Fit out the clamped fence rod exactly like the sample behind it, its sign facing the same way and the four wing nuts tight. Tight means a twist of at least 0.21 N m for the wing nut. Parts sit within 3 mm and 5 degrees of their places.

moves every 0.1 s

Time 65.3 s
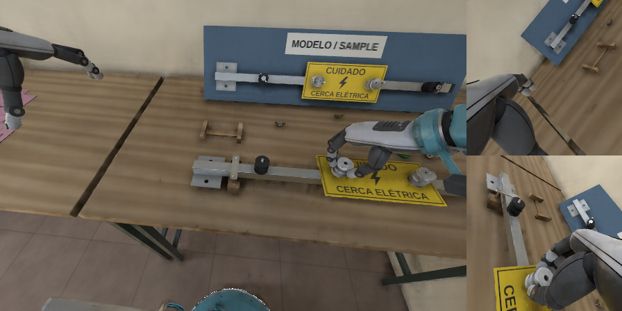C551 R556580307499600501437499578023t516528624i521567625m504567625e630545246 L422550323500600500464500407096t515533610i521374610m504374612e365531255 E506551

R500509500
R500506500
hold
hold
hold
R500499500t500509498i500494499m500496499
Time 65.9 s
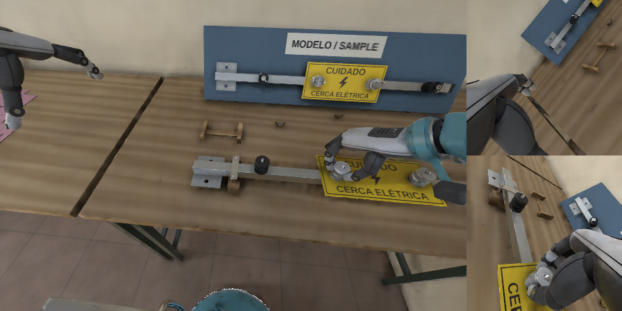C551 R556583307499600501437498578023t516528624i521567625m504567625e630546246 L422550323500600500464500407096t515533610i521374610m504374612e365531255 E506551

R500498500t500499500i500499500m500499500
R500498500i500501500m500501500
R500498500t500499500i500502500m500502500
R500497500t500499500i500502500m500503500
R500495500t500498500i500503500m500503500
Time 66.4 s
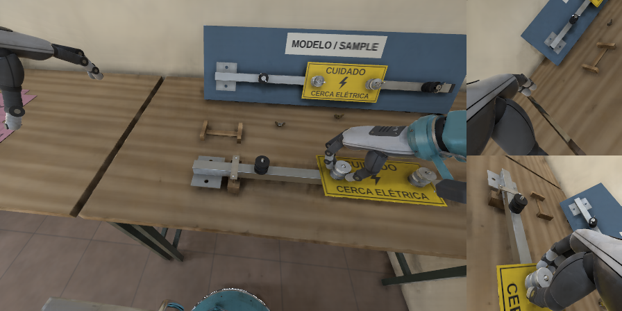C551 R556581307499600501437498578028t515526624i521569625m504570625e630546246 L422550323500600500464500407096t515533610i521374610m504374612e365531255 E506551

R500485500t500491500i500509500m500508500
R500474500t500491500i500507500
R500470500i500505500
R500474500t500496500i500502500
R500484500
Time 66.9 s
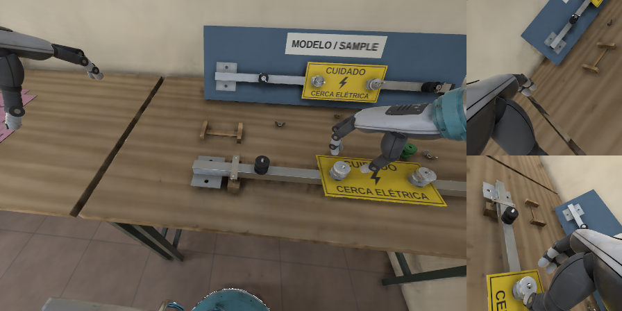C551 R556570307499600501437498578045t515517624i521577625m504577625e629543248 L422550323500600500464500407096t515533610i521374610m504374612e365531255 E506551

R500494500
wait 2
Rt500499501i500502501
Rt500493502i499509502m501491497
Rt500484501i497518501m501474480
Rt500477499i495521499m502468460
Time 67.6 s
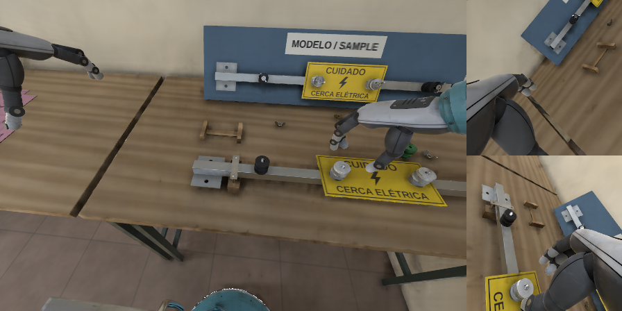C551 R556569307499600501437498578053t515509626i520587627m504566620e629542249 L422550323500600500464500407096t515533610i521374610m504374612e365531255 E506551

Rt500479497i495519496m502478460
Rm501491473
Rm501498487
Rm500499493
Ri500504499
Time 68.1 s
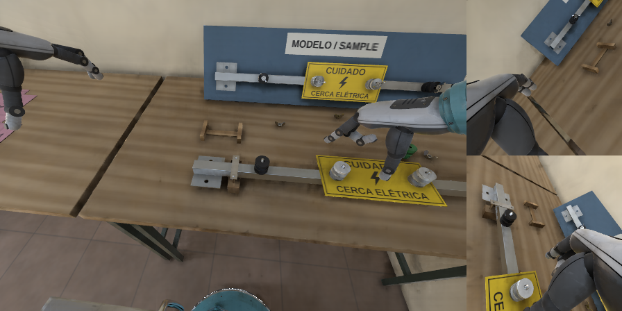C551 R556569307499600501437498578069t515488623i515602625m506543576e629542249 L422550323500600500464500407096t515533610i521374610m504374612e365531255 E506551

Rm500500498
hold
hold
hold
R507503513501503500500t500511502i500495502
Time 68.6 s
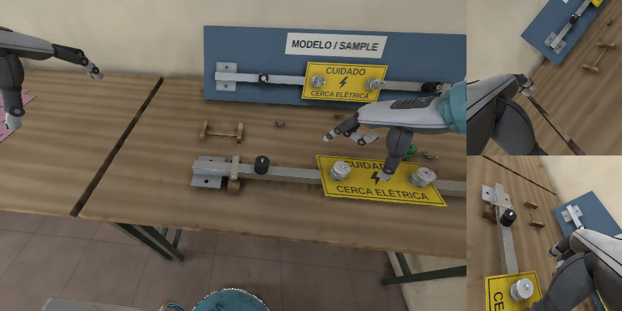C551 R556569308499600501438498578071t515488623i515606624m506543574e629542249 L422550323500600500464500407096t515533610i521374610m504374612e365531255 E506551

R514507527501507500500t500516502i500490502
R521511542502511501500t500516501i500489501e497504507
R526514552503514502500t500512500i500487500
R530515556503516502500t500511500i500489500
R530516557503516501500t500513500i500488500
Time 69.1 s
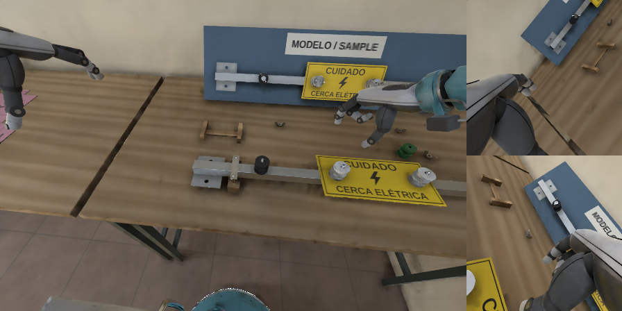C551 R569575332497600505457495590040t515510625i515587625m506543574e627546253 L422550323500600500464500407096t515533610i521374610m504374612e365531255 E506551

R530515558504517501500t500514500i500488500
R530515558504517501500t500511500i500489500
R530516558504516500500t500509500i500488500
R529516557504516500500t500508500i500488500e482505527
R526516552504516500500t500501499i500496499
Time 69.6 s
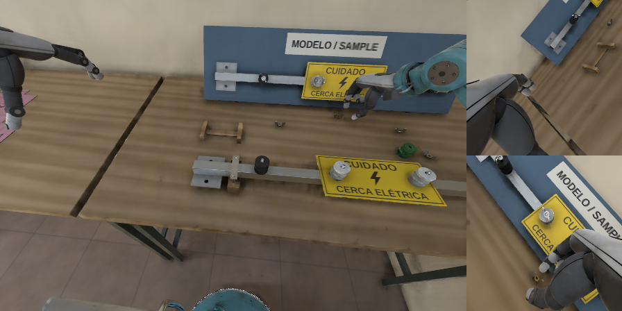C551 R585583362498599510485489598016t515526625i515569626m506543574e619550266 L422550323500600500464499407096t515533610i521374610m504374612e365531255 E506551

R523515545504514500500t501512497i501487497m500500498
R515515531503509500500t500502500i500497500m500501500
R508514517t501508498i501492498m500500499
R503508507t500496501i499503501m500500501
Rt500503499i500497499
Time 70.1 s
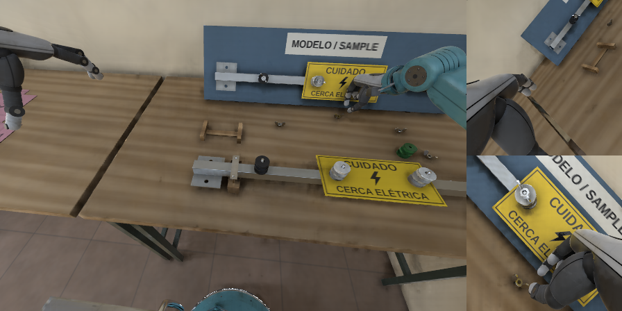C551 R590590373499599513495487599007t516531623i516563624m506543574e612553274 L422550323500600500464500407096t515533610i521374610m504374612e365531255 E506551

R500500501t501511497i501490497m500500497
Rt500499501i500502501m500500501
Rt500504500i500497500m500500499
R499505501500501500500t499493502i499507502m500500502
R499514502500503499500t499500500i499500500
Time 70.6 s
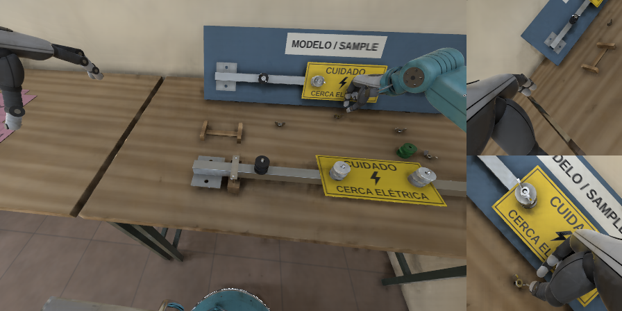C551 R590591374499599514496486599004t515533623i516561624m506543573e612553274 L422550323500600500464500407096t515533610i521374610m504374612e365531255 E506551

R499521503500503499500t499497501i499502501
R500520503t500503500i500499500
R500514502t501508498i501494498m500500497
R501509501t500499501i500501501m500501501
Rt500496501
